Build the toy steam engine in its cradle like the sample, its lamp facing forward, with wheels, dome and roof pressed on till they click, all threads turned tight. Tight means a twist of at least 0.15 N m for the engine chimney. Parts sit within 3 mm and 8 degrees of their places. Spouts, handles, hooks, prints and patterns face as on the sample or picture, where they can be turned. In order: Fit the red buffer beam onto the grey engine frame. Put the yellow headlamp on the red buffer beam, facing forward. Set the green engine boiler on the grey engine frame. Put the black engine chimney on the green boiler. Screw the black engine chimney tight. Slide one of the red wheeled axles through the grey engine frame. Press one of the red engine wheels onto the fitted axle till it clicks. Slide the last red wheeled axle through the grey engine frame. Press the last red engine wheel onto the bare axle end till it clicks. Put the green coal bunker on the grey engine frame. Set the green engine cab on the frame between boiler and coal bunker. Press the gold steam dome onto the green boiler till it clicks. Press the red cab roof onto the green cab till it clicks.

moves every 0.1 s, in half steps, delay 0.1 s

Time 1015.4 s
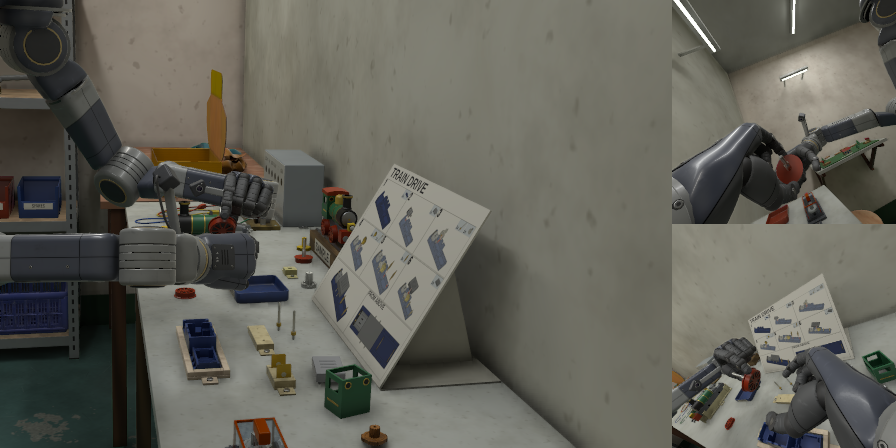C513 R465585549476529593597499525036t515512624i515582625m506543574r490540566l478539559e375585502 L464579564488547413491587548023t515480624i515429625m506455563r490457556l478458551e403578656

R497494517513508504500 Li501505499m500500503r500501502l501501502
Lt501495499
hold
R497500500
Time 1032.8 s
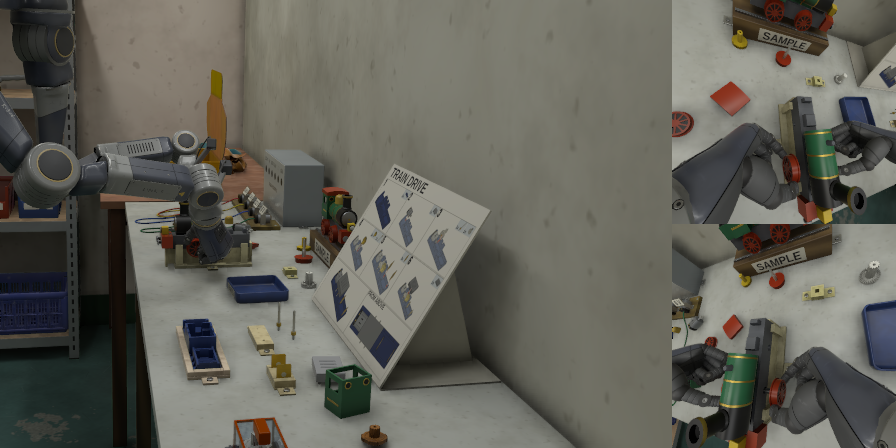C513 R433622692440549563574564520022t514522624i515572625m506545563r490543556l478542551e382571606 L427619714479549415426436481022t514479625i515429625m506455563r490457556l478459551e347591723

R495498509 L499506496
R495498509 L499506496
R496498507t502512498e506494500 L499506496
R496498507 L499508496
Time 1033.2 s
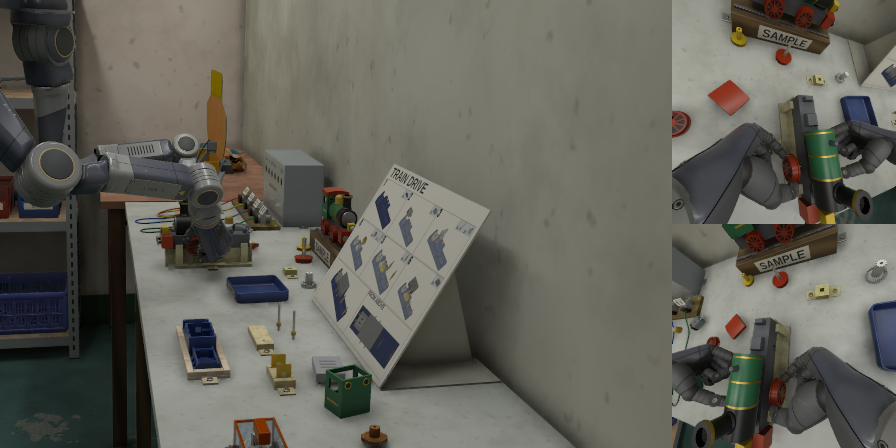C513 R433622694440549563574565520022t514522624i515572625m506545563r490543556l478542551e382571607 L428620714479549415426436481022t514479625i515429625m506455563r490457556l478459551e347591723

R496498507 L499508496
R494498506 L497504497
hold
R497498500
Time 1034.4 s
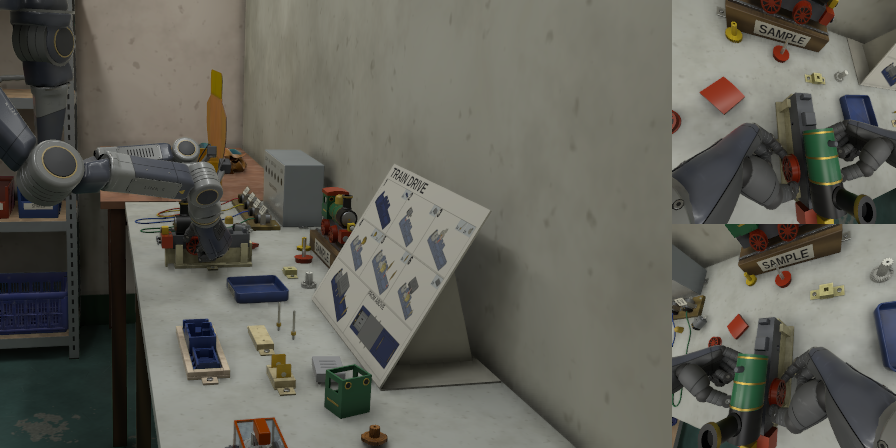C513 R432622696440549563574564520022t515522624i515572625m506545563r490543556l478542551e383570608 L428622712479548415425436482022t514479625i515429625m506455563r490457556l478459551e347591721

L498498493
Rt500512498
hold
hold
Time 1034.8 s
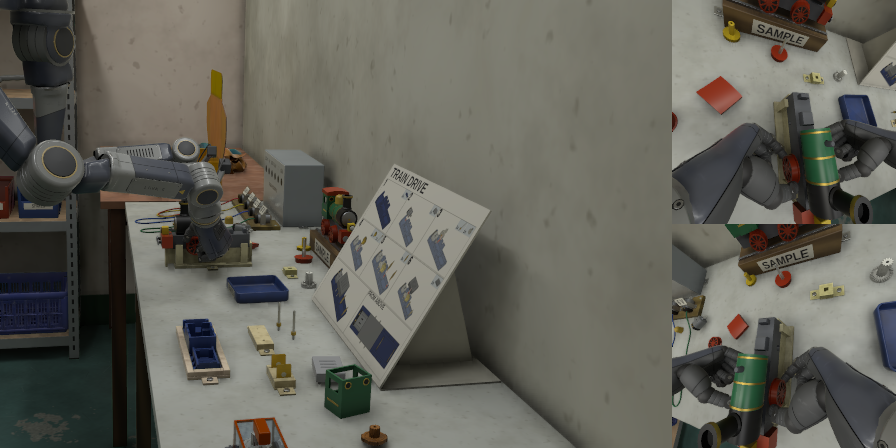C513 R432622696440549563574564520022t515522624i515572625m506545563r490543556l478542551e383570608 L428622710479548415425436482022t514479625i515429625m506455563r490457556l478459551e347591721

hold
R497498500t501522494i503478494m500499501r500500501 Lt503478494i503521494m500500501r500500501l500500501
R496498501t503536487i505465486l501499501 L499498496t504464487i505534486
R494498503499502499500t505542482i507460481 L498498493501498501500t506458482i507540481
R493496504499504499500t505542482i506458480r500500499l501500500 L498498490503496500500t506457482i506541481r499500499
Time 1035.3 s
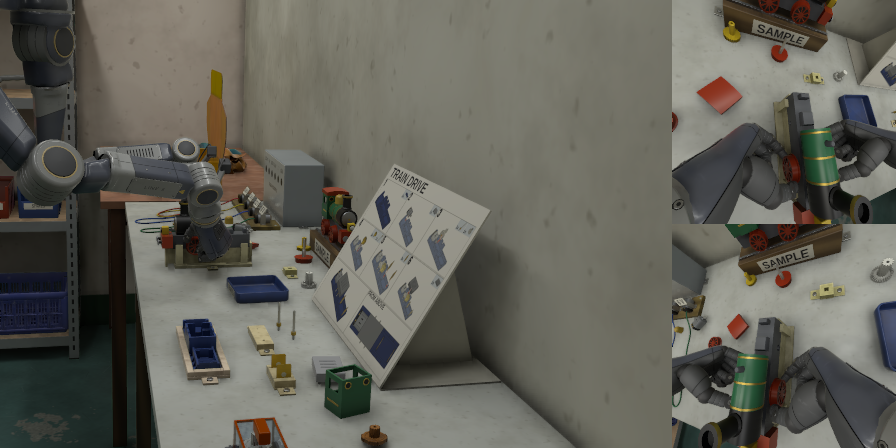C513 R432622696440549563574564520021t515522624i515571625m506545564r490543557l478542551e383570608 L428622710479548415425436482021t514478624i516429625m506455563r490457557l478459551e347591721

R489494512494508497500m500501499l500501499 L500498483507492501500m500500499l500500499
R485496519490514496500t507541483 L498496476510486504500
R481496523487516496500t510540483 L499494469513484504500t510457482
R478496529487516496500t511541483i507459482 L498496462513484504500
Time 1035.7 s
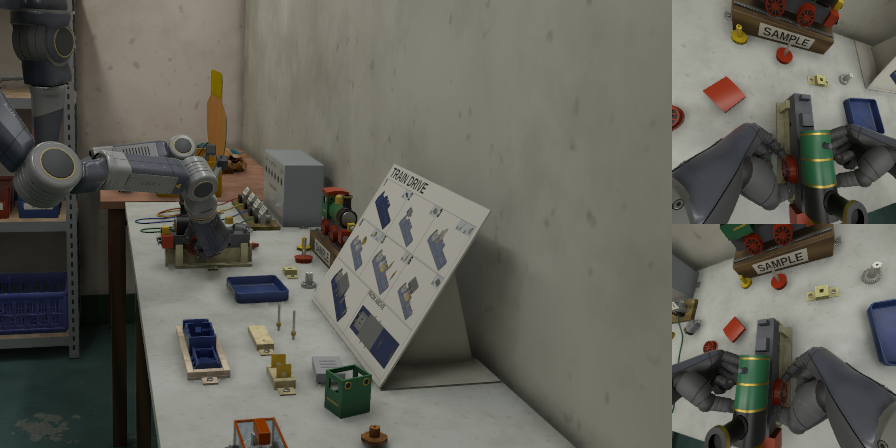C513 R432621697446554564576564511019t508524623i515572625m506545563r490543556l478542551e382571606 L429622710485553417428436472019t508477624i515430625m506455563r489457556l478458551e345592717

R477496533491514497500 L498498459509488503500t514459483i507541482
R474498536496508499500 L499498455503494503500
R474500539499502499500 L499500455500498503500
R472500540501500501500 L499502455
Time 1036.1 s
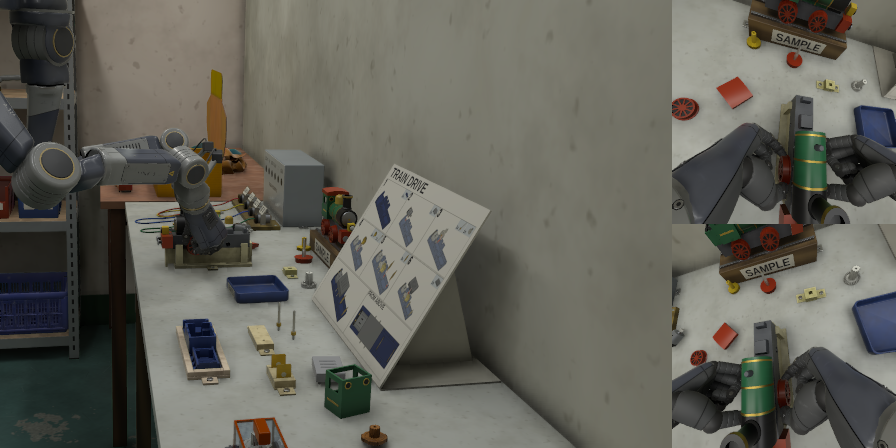C513 R432621698454561565578562497017t499528621i514573625m506545563r490543556l478542551e382571606 L429621708493561421433438458016t499473621i515427625m506455563r489457556l478458551e343592711

R471502539504498501500t520537486 Lt520464486
R474504536 L499504460493506499500
R479506527507494501500 L499506469490508499500
R483506517510490501500 L497508480489510497500
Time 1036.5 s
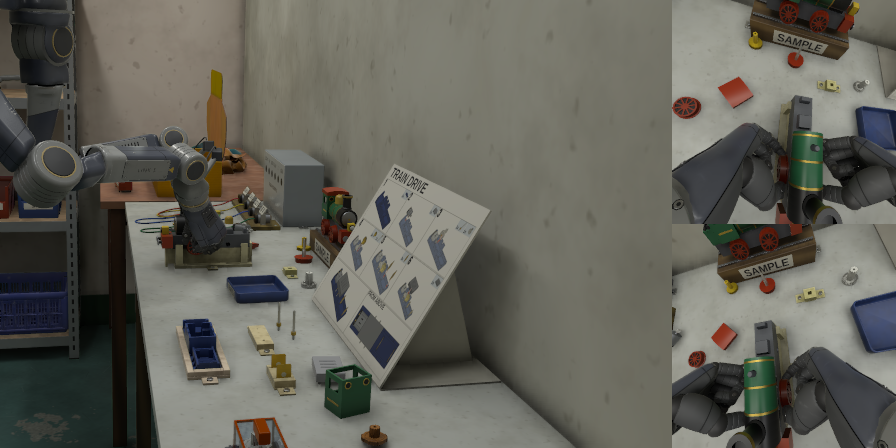C513 R432620698455562564578562495016t497529620i514574625m506545563r490543556l478542551e382570607 L429620707493562422434438457015t496471620i514426625m506455563r489457556l478458551e343592711

R489508509516484504500 L496510490483518495500
R493508504520480505500 L499510496480522495500
R493506504514486503500 L500508494486516497500
R492504509
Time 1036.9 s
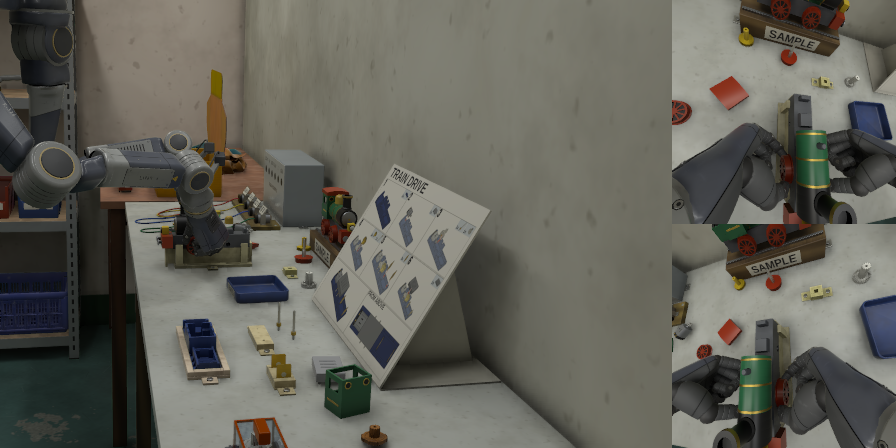C513 R432621697447556564577564507018t505527622i515573625m506545563r490543556l478542551e382571607 L429621709486555418429436469017t503473622i515427625m506455563r489457556l478458551e345592716

hold
Rt510539483
R492502509t508531489i505467489 Lt509470490i505533489
R496500501t503511498i502488498 L497502494t503489498i501512498
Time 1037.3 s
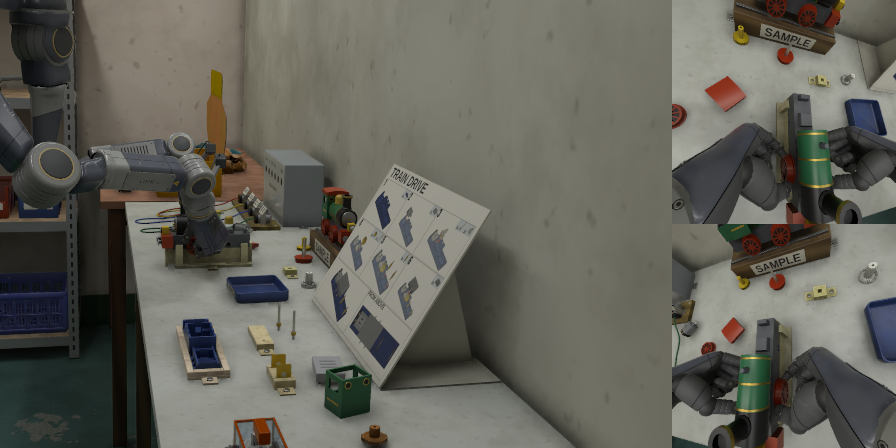C513 R432621697446554564577564510018t507526623i515573625m506545563r490543556l478542551e382571607 L429621709485554417428436472018t505474623i515428625m506455563r489457556l478458551e345592717

R497500494500500500500t500499500i500501500 L497498500499500499500t500501500i499499500
R497500494t500499500i500503500 L497496500t498502500i497497500
R498498493t500498499i500504500 L496498501t499502499i499496500
R502498480t500497499i500504500 L493498510t499503499i499496500
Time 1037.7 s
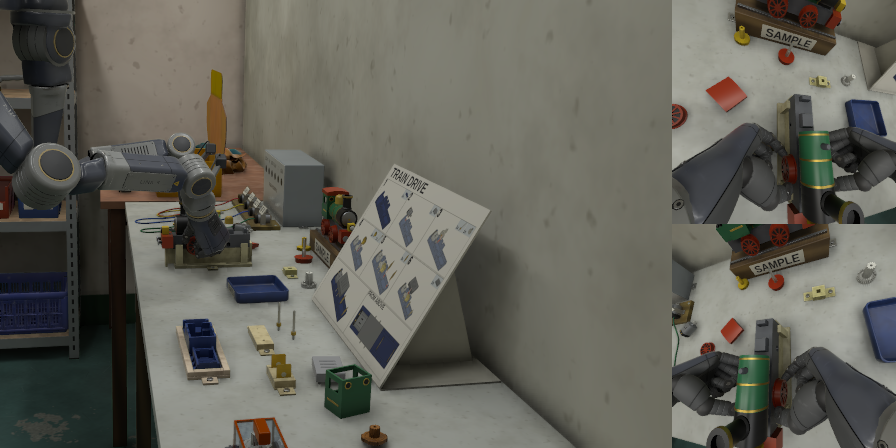C513 R432621696446555564577564510022t507523623i515575625m506545563r490543556l478542551e382571606 L429621710485553417428436472022t506477623i516426625m506455563r489457556l478458551e345592717

R506496462497496497500t504490500i500507500m500499505r500499502l501498502 L492494523t504510500i499492500m500501505r500501502l501502502
R507484438488484489500t506492501i500504500m500498507r500498506l500499503e508490466 L496472530507496498500t507508501i499495500m500502507r500502506l501502505e502496521
R506470419480470481500t506495501i500500501m500498508r500500505l501498506e513482454 L505450532513492496500t508505502i499500500m500502508r500500505l501501504
R501460407477464475500t504499501m500500506r500499503l500499503e510482446 L523440528517486494500m500500506r500501503l500500503
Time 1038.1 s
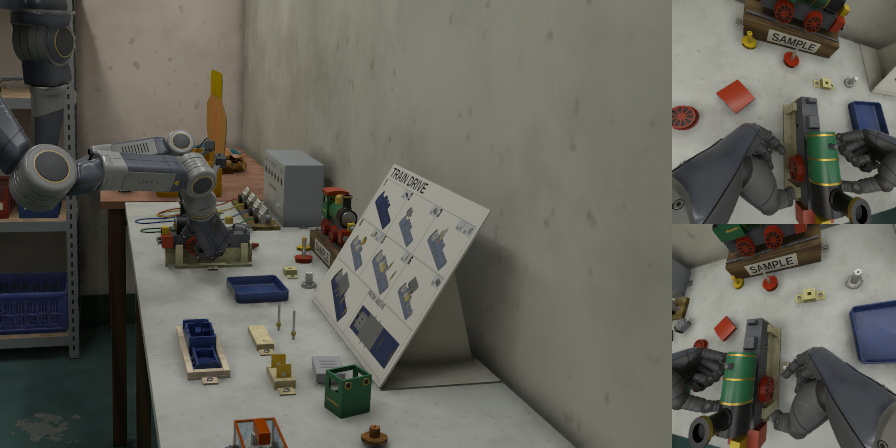C513 R433620688445559559578561511032t510515623i515581625m506544567r490541559l478541553e382571601 L428619714486555418428437470032t509485623i515419625m506457567r490459559l478460553e345592719

R495454401477462472500m500500504r500500502l501498503e500486439 L541440520521482493500t503499501i500502500m500499504r500500502l500500502
R492450398478462471500r500500502l500499503e495486436 L554446513524482492500r500500502
R491450397481464471500r500500502e487488435 L562456510524480492500m500500502r500500502l501500502
R490450398484464471500t501500500m500500501r500500502e479490433 L568464507524480492500t501500500m500500501r500500502
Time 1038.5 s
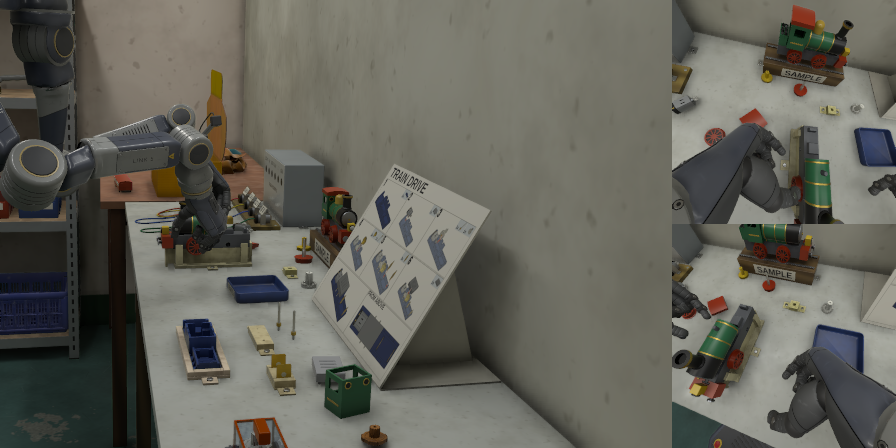C513 R433611666447579532585547524032t514514624i515579626m506543573r490541563l479539557e381568588 L437607720499568426430447452032t514485625i515421625m506457573r490459563l478460557e349590727

R487450398485462469500r500500502e473492433 L569470503525480494500r500500502l501500502
R485450397487462468500r500500502e463494431 L572476500525480494500r500500502
R485452397488462466500r500499501l501500501e455494432 L574480499524480495500
R485452397492462465500r500499501e445496433 L575486497525478497500r500501501
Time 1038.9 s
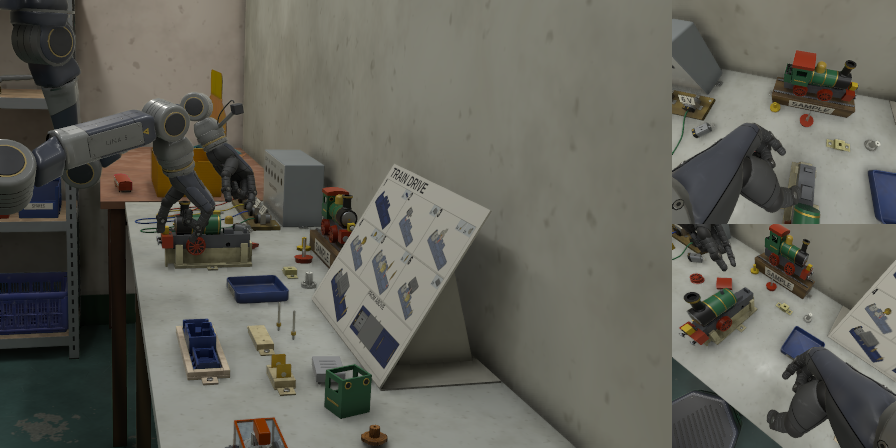C513 R431601642463592509585530544032t515514624i515579626m506543574r490541565l478539559e374566573 L454601721513580441436461433032t515485625i515421625m506457574r490459565l479461559e360586737

R484454396494464466500 L575494497527478495500
R484456398497464466500 L575500497525478497500
R483460403499464466500 L573508496527478498500
R485466408501466467500 L571518493527480498500
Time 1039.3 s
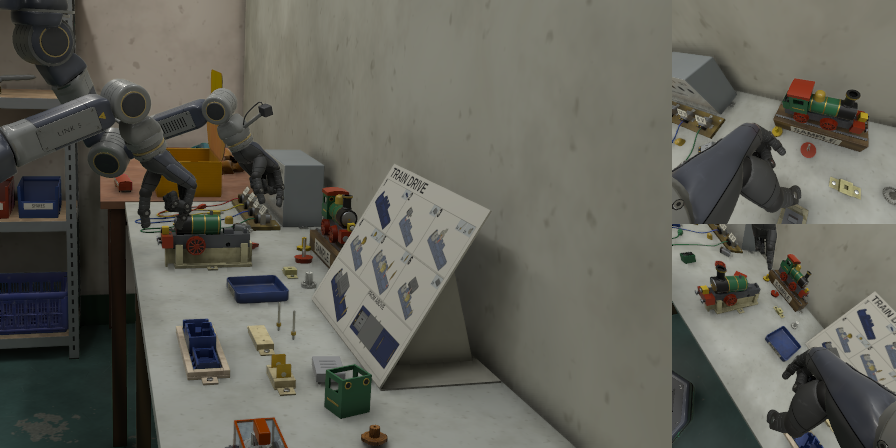C513 R428591619489599497575511565032t515514624i515579626m506543574r490540566l479539560e359567559 L472600721523589461448477418032t515485625i515421625m506457574r490460566l479461559e376579741

R486470414504466470500 L565528493525480500500
R487476421505468472500e436504483 L551540496521482501500e558470478
R489482428505470472500 L535548498518486501500
R489490439505472474500 L517542500513490501500
